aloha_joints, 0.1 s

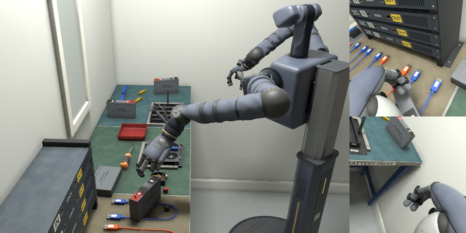R joints -58 143 52 129 59 -62 101, 478 -129 151, 0 0 -100, 100 0 0, 60, tips 15 10 124, 24 84 125, 6 85 125, -10 40 66, -21 39 60. L joints 71 142 -91 118 60 -55 104, 141 699 151, 31 2 -95, 26 -97 6, 65, tips 15 -4 125, 24 -83 125, 6 -85 125, -9 -40 66, -21 -39 59. Torso joints 714. Base. Camera -730 1294 874, 69 -57 -45, -63 -77 0
[1.239, 2.473, -1.595, 2.054, 1.039, -0.957, 1.808, 0.68, 0.015, -0.004, 0.125, 0.024, -0.083, 0.125, 0.006, -0.085, 0.125, -0.009, -0.040, 0.066, -0.021, -0.039, 0.059, -1.011, 2.492, 0.911, 2.243, 1.025, -1.084, 1.756, 0.62, 0.015, 0.010, 0.124, 0.024, 0.084, 0.125, 0.006, 0.085, 0.125, -0.010, 0.040, 0.066, -0.021, 0.039, 0.060, 0.714, 0.000, 0.000, 0.000]

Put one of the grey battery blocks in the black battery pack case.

[1.232, 2.493, -1.605, 2.011, 1.116, -0.851, 1.578, 0.43, 0.016, -0.025, 0.124, 0.023, -0.075, 0.125, 0.006, -0.077, 0.124, -0.009, -0.040, 0.063, -0.020, -0.039, 0.056, -1.011, 2.492, 0.911, 2.243, 1.024, -1.085, 1.756, 0.63, 0.015, 0.009, 0.124, 0.023, 0.085, 0.125, 0.006, 0.084, 0.125, -0.010, 0.041, 0.066, -0.021, 0.039, 0.059, 0.714, 0.000, 0.000, 0.000]
